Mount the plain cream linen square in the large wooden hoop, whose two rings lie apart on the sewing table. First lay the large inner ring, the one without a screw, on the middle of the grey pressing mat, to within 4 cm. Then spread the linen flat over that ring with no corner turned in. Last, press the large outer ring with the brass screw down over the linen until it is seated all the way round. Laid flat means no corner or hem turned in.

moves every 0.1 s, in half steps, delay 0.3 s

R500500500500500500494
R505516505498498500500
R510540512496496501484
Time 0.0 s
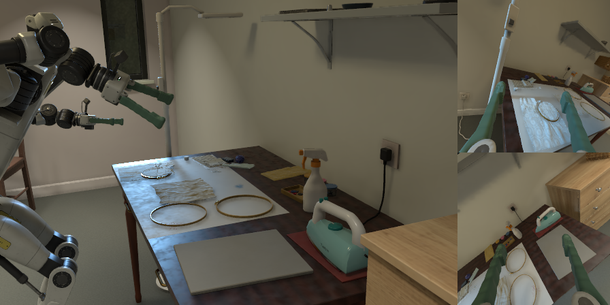C516 R459557555586550510494528404124e338516496 L365609788599507492494480402124e227601748

R518566521492494503500
R525584526490492504487
R526592530489492504500
R520594531489492504488
R514594534489492504500
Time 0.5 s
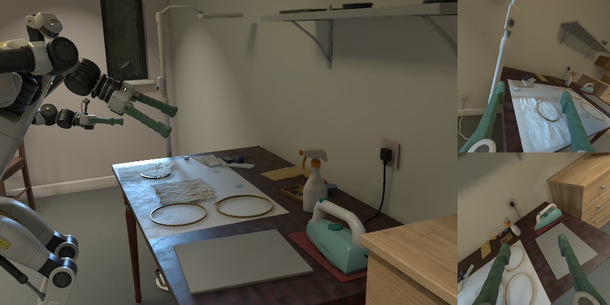C516 R462567559585552511497524403105e343519495 L365609788599507492494480402124e227601748

R509592539490492504486
R502590544490490504500
R496588547490492504484
R488586551492492503500
R485586553493492505485
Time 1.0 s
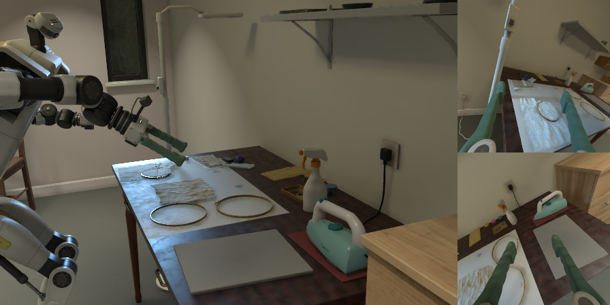C516 R466593568582556512504515401076e361529495 L365609788599507492494480402124e227601748

R483584554493492505500
R481582554492492503486
R481582554492494503500
R479582554494494503486
R479582554494492503500e529572525
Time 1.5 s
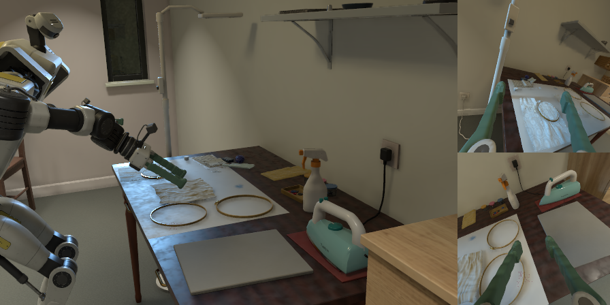C516 R463616582579560513512507401051e375545499 L365609788599507492494480402124e227601748

R481580552492492503492
R484566545494494503500
R488550535496496503500
R493528519498496500500
R497510509
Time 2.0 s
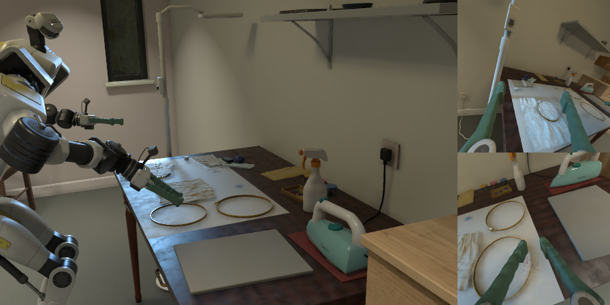C516 R457638597576564514518501402028e385565506 L365609788599507492494480402124e227601748

hold
R500500500
R500500500
hold
R502514502
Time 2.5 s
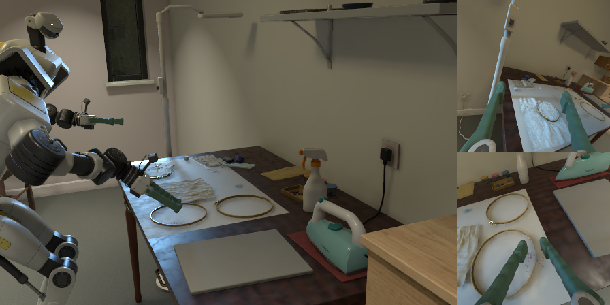C516 R456644600575564515520500402028e386573509 L365609788599507492494480402124e227601748

R505538503
R505550505
R505546503
R502534502
R500522502
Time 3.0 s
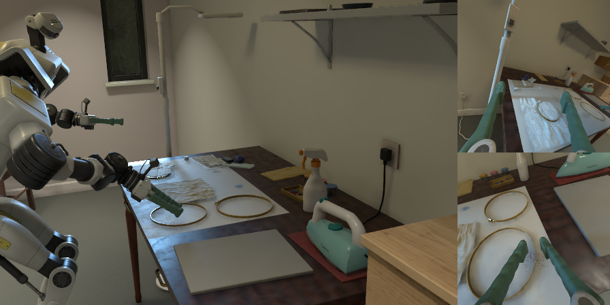C516 R456649601575564515520500402028e386576510 L365609788599507492494480402124e227601748

R500516500
R500516500
R500512500
hold
hold
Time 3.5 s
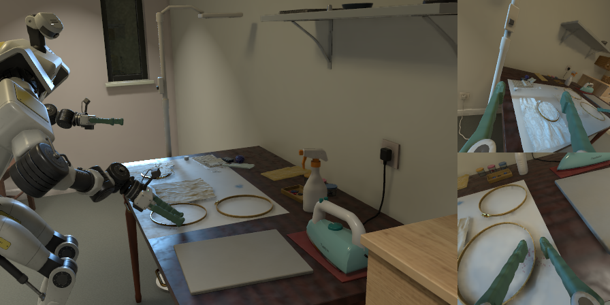C516 R457657601575564515520500402028e385582513 L365609788599507492494480402124e227601748

hold
R500502500
R502506500
R500510500
R500510500
R500500500
hold
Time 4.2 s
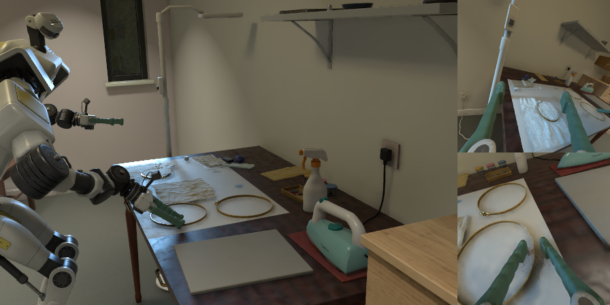C516 R457658601575564515520500402028e385584514 L365609788599507492494480402124e227601748

hold
hold
hold
hold
R500500500500500500490
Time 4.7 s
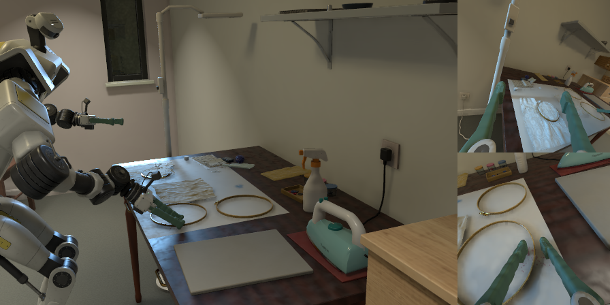C516 R457658601575564515520500402028e385584514 L365609788599507492494480402124e227601748

R500500502500500500472
hold
hold
hold
hold
hold
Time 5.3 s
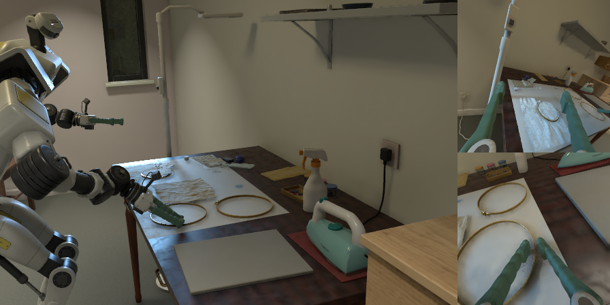C516 R457658602575564515520500402009e385584514 L365609788599507492494480402124e227601748

hold
hold
hold
R500468498 L513508480503502504495
R503438493 L527518457503504508485
R517436471500502500500 L538524439506506511500
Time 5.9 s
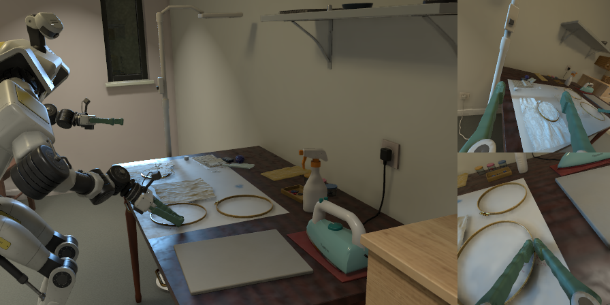C516 R457658602575564515520500402001e385584514 L365609788599507492494480402124e227601748

R535450445500504500500 L544530427509508515484
R547472423500504502500 L549534420509508515500
R553490410500504502500 L551534418509508515488
R557500405500506502500 L551534418509510517500
R559500407500506500500 L551534418509510517488
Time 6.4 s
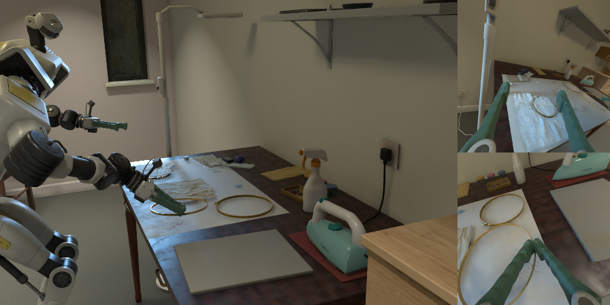C516 R461646595576564514518500402001e385572508 L373614775598515488491483402102e230604749

R559500407500506500500 L551534418507508517500e560550508
R559498407500506500500 L551534418507508517488e567552503
R557500405500506500500 L551534418509510517500e575552501
R557500407500506500500 L551534418509510517488e581550498
R559500407500506500500 L551534418509510517500e586550491
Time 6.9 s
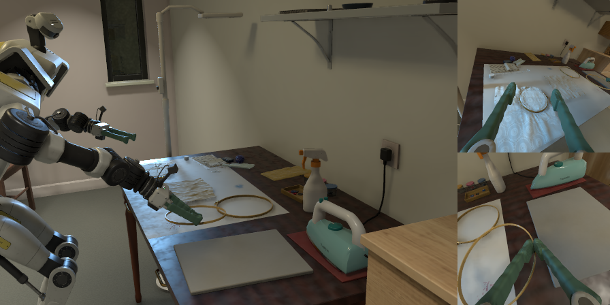C516 R477645570576564510513500401001e380558502 L387623753594530483485489402080e242616752

R559498407500506500500 L551534418509510517488e588548483
R557500407500506500500 L551534418507508517500e591544474
R557500407500506498500 L549536418507508517488e592538466
R557500409498506498500 L549536418509510515500e590532456
R556504411498506500500 L551534418509510515489e586526446
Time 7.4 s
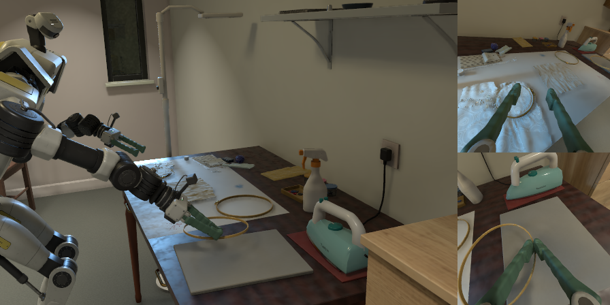C516 R492644545576564506508500400001e379554501 L401632731587545479478495402053e264629747

R541522432500506500500 L549532420509508515500e581518439
R525540457 L546530423507508515495e572512457
R511542480 L534526439506506511500e554504497
R503532493 L524518461503504508500e541502525
R498524502 L511510482501502504500e524500522
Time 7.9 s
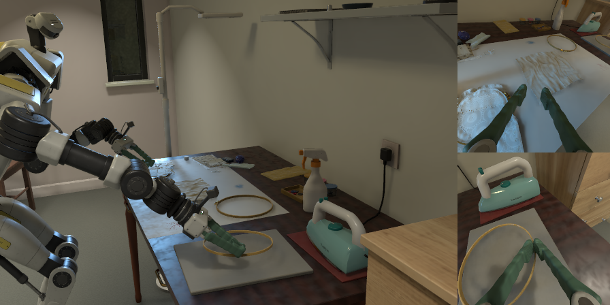C516 R507646521576564503503501400001e383558503 L415642708577559476471499404032e287638733

R500518502
R500510500 L500500498500500500500
hold
hold
hold
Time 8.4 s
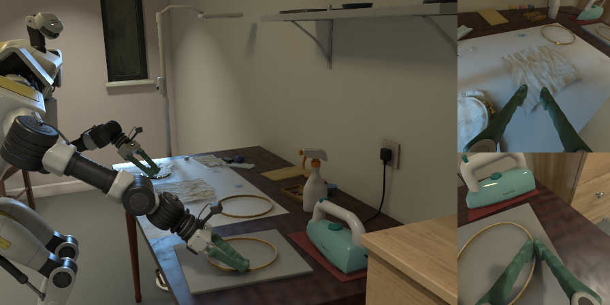C516 R508655519577564502502500400001e385564506 L421646699572564475468500405029e297639735

R500500500500500500518
hold
R500498500
hold
hold
hold
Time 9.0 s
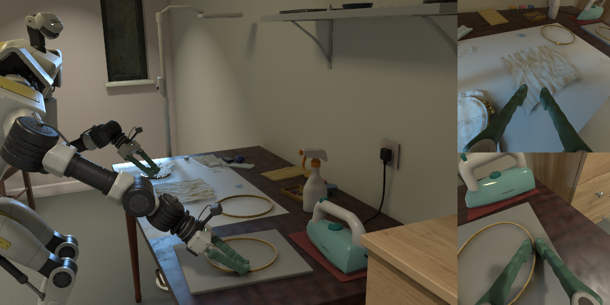C516 R508655519577564502502500400017e385564506 L421646699572564475468500405029e297639735

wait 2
R493506505500500500512
R483510509
R463508521
R441508533
R428508539
R428510539
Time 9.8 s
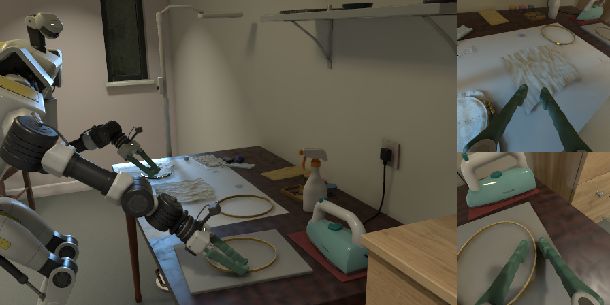C516 R507655520577563502502500400024e384564505 L421646699572564475468500405029e297639735

R428510539
R428510539
R428510539
R428510541
R426510541
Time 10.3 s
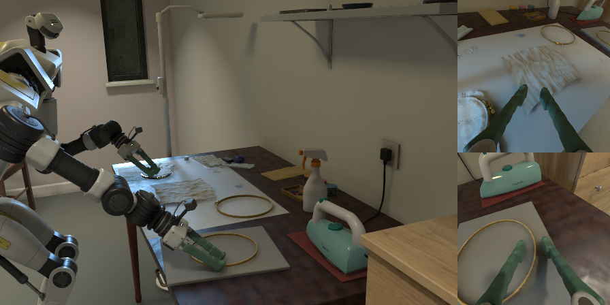C516 R490655529578563501502500400036e378556501 L421646699573564475468500405029e297639735

R426510541
R431510546
R438510551
R445510560
R453510567
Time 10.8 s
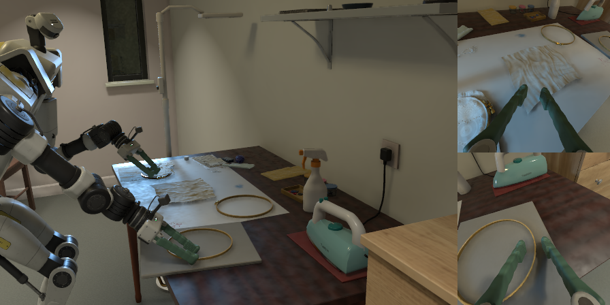C516 R472655539578563501501500400036e374551499 L421646699573564475468500405029e297639735

R462510574
R469508576
R473508580e517548515
R475508579
R475508579
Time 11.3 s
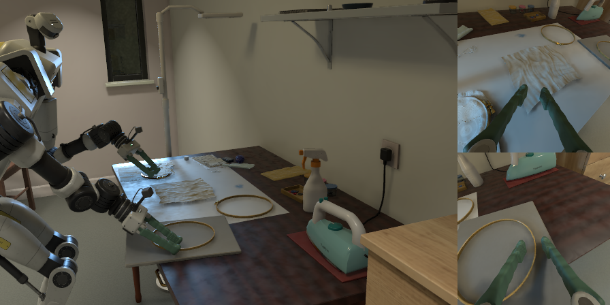C516 R459655555578563501502500400035e374555499 L421646699573564475468500405029e297639735

R475508579
R476508573
R482508558
R488504535
R494498513500500502500
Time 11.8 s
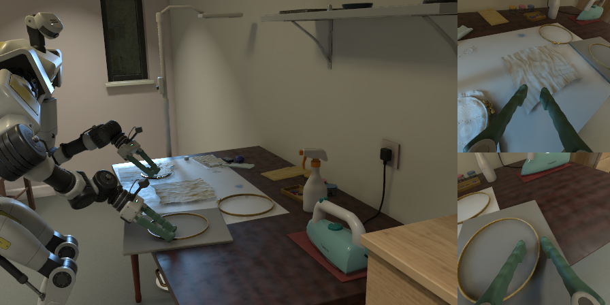C516 R453655575577563501502500400035e378570504 L421646699573564475468500405029e297638735

hold
hold
hold
hold
R501472496
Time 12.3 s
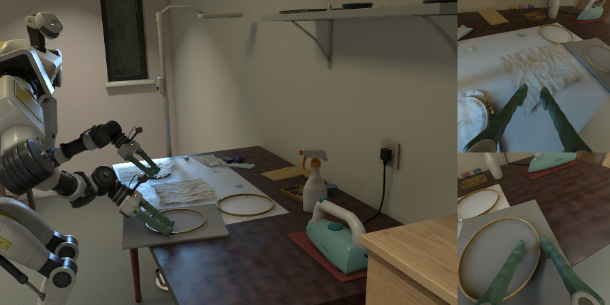C516 R451655583577564501502500400036e379579508 L421646699572564475468500405029e297638735

R502448498
R495442519500494500500
R490452546500486500500
R486474573500480500500
R483494592500478500497e519548527 L500500500
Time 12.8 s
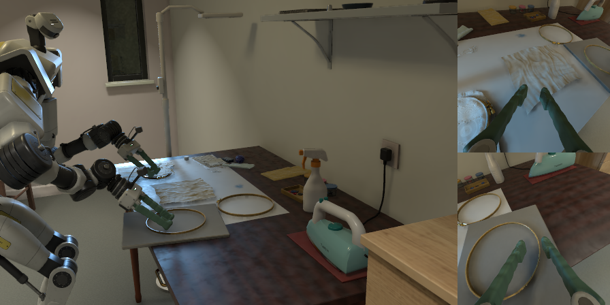C516 R451648583577564502502500400036e379574506 L421646699573564475468500405029e297638735

R483504598500476500500e523558537
R483504600500476500500
R481506601500476500500
R479504599500474500500
R479504599502474500500
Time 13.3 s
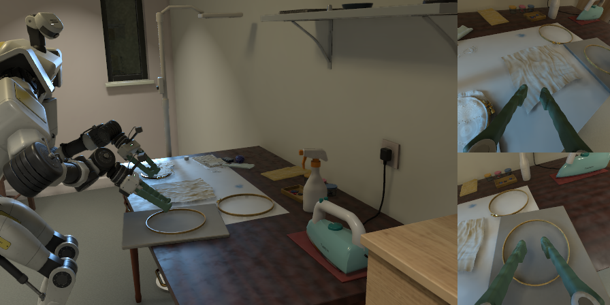C516 R447644605575564517522500402033e383581511 L421646699572564475468500405029e297638735

R479504599502476500497e530532544
R479506601500476500500e535528547
R479506601500474500500
R478504597500476502500
R477504591502478502500
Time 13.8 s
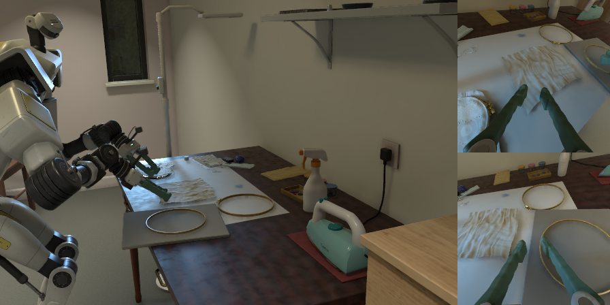C516 R441645632569564533543500410033e389595523 L421646699573564476468500405029e297638735

R482504572502482500500
R486504549500486500500
R492502524500492502500
hold
hold
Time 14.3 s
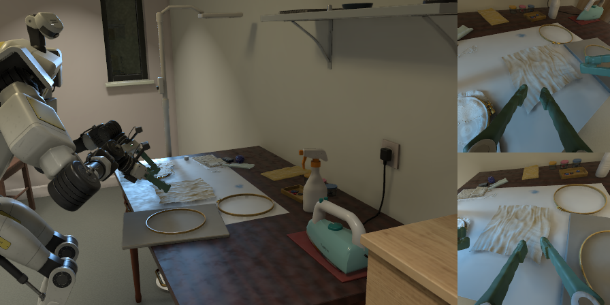C516 R437646655562564546560499420030e396601536 L421646699572564476468500405029e297638735

hold
R500522500 L502522500e495498529
R502542498 L506542499e493494556
R504546497 L505546503e494492562
R504536499 L502538502e499492553
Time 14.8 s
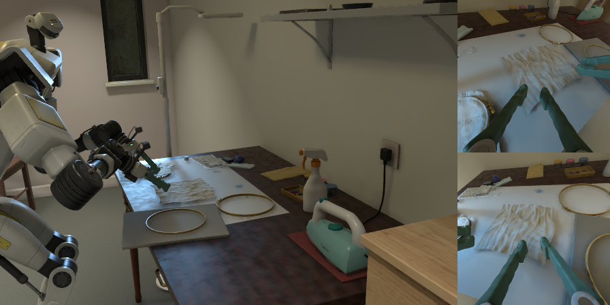C516 R436646657560564547562500421030e398601537 L421646699573564475468500405029e297638735

R500526500 L500528500e501492540
R500518500 L500516500e503494530
R500514498 L500514500e504494524
R500514498 L500514500e504494524
R502510500 L500510498e506494523
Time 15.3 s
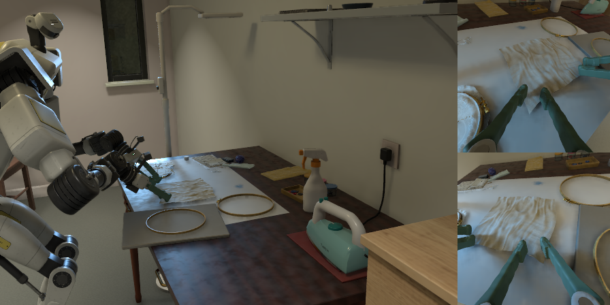C516 R437656657560564547562500421030e395604538 L422656699572564476468500405029e296637749

R500506502 L500508498e508496521
R499506504 L501508494e511496516
R496506511500500500490 L504508489500500502490e514496512
R494506513500500500490 L506508487500500502490e516498509
R494508513498500500490 L504508485500500502490e516498509
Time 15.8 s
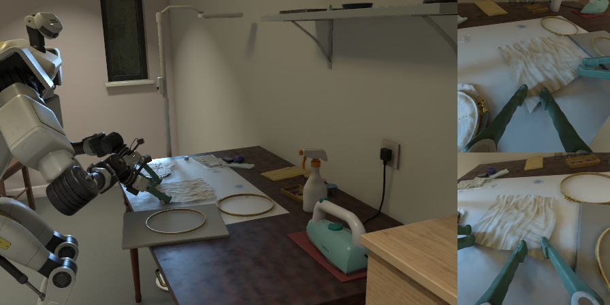C516 R437658657560564547562500421030e394605538 L422658699573564476468500405029e298635755

R496508511 L502508489500502500490e515496514
R499506504500500500490 L501508496500502500491e511496516
R500506500500500502490 L502506500500500502494e508496511
R502502500500500502494 L502502500500500502495e505498503
R506482501498500500495 L506482501
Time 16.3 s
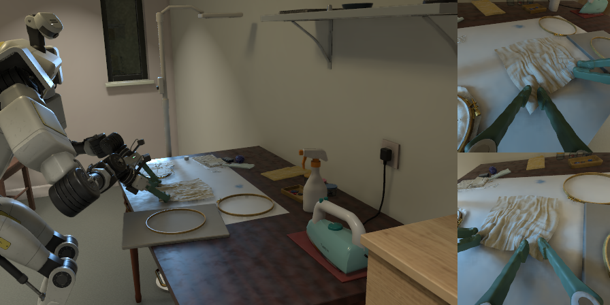C516 R436658660561564547562500421017e394607541 L423658696573564475468500405010e302634758

R511458504 L511458502
R513448506500500500500e526476496 L515448504
R513452504 L513454504
R506472501 L507472503
L502490500
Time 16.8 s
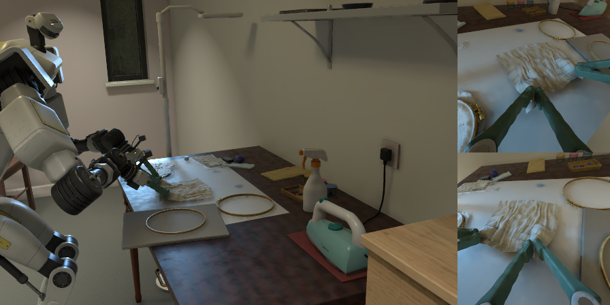C516 R437653660561564547562500421001e396606541 L425652696573564475468500405002e305633760

hold
R500500500
hold
hold
hold
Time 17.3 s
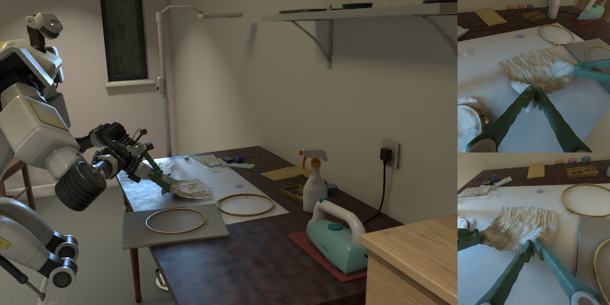C516 R438648661560564547562500421001e399603541 L426648696572564475468500405002e309634758

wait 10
R511474504504500497500 L511474504499500496500
R522446508505500495500 L524446508497500492500
R528438509503500495500e538466506 L528438507497500494500e549492502
R526440510503500495500e553450513 L526440508499500496500e569480521
R526440510e560442518 L528440509499500496500e583470534
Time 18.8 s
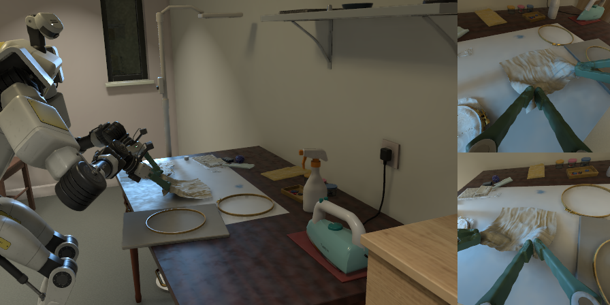C516 R439645661561563548562500421001e399602541 L427646697573563475468500405002e310634758

R524442510502500498500e564438528 L526442510497500496500e590462539
R528440507502500498500e567432533 L526440508e591458531
R528440507502500498500e559436538 L528438509499500496500e590458515
R532430509502502498500e555438545 L534426510499500496500e599452509
R538422510502502498500e551436546 L536418510497502496500e604434516
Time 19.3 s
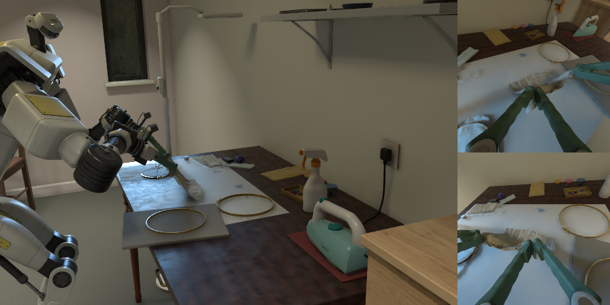C516 R446628664564559550562500421001e413590545 L434628699577559474468500405002e328628764

R542418507502502498500e540434534 L540418507497500496500e601412541
R542424499502502498500e527440514 L540426497497500496500e593396555
R544436474502502498500 L544436474e586396540
R548452447502502498500 L548452449500502498500e580404515
R547472429 L548472429e570418494
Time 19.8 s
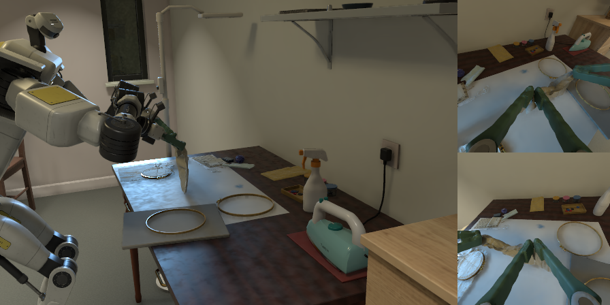C516 R455608666566555551561500421001e426573554 L443608702579555473468500405002e353612770

R543492419 L545490419e561430479
R540498416500500498500 L540498416e552456459
R538500416 L541500418e542484440
R538498416 L540500414498500500500e537494433
R540500414 L540500414
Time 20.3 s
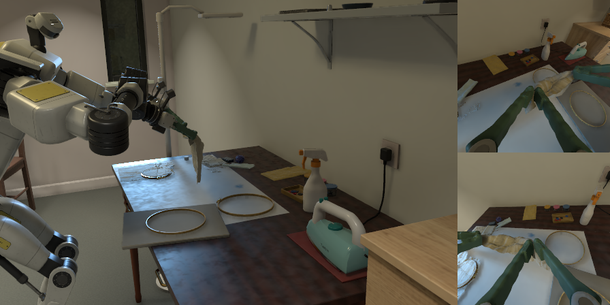C516 R468597652567554551560500420001e420565538 L456597688580553473468501405002e374587773

R540500414 L540500414
R538500416502502500500 L540502414
R539500418 L540500414
R537500421 L537500419
R525498447 L523500447
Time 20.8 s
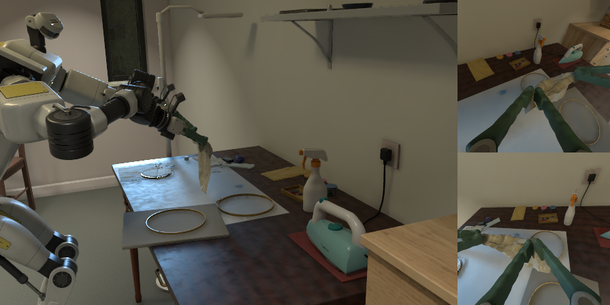C516 R479597629568553551560500420001e403561517 L467597665580554473468500405002e385582755

R509500480 L509500480
hold
R499500504
L498502498
hold
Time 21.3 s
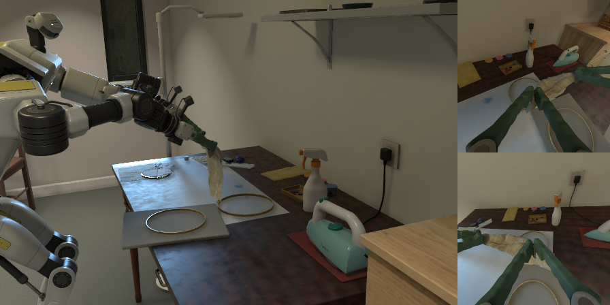C516 R486597612568553551560500420001e393556509 L475597649580554473468500405002e390577742

R500500500
L498502498
hold
L500500498
hold
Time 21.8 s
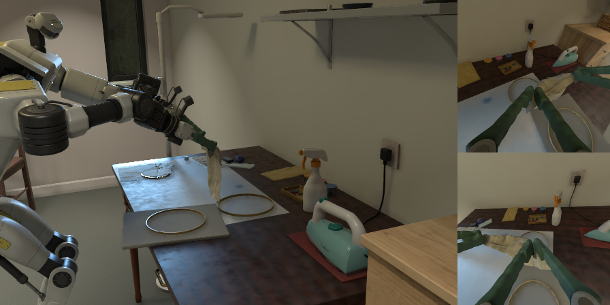C516 R486597613568553551560500420001e393556509 L475597649580553473468500405002e390577742

hold
hold
R516500465 L518500464
R532502429 L534502429
R534508413 L534508415
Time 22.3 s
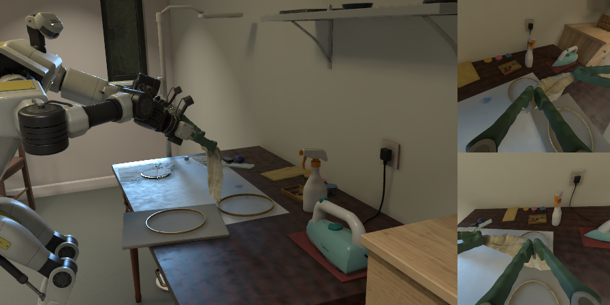C516 R486597613568553551560500420001e393556509 L474597649580553473468500405002e390578742

R523518423500502500500 L523518423
R499534449498502502500 L498534452500500502500
R476552476496500503500 L476550476
R463560486496500503500 L463560486500500502500
R457560487 L457562487501500504500
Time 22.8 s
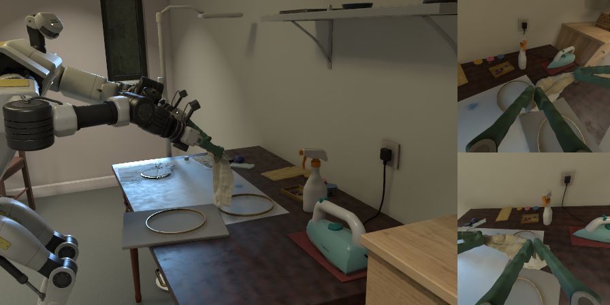C516 R492599597568553550559500419001e386552504 L481600633580554473468500405002e393572728

R451560484498500502500 L449560485501500504500
R440562484497500505500 L442562484501502504500
R438562482497500505500 L438562484503500504500
R438562482 L438562482503500506500
R438562482499500504500 L438560480501500506500
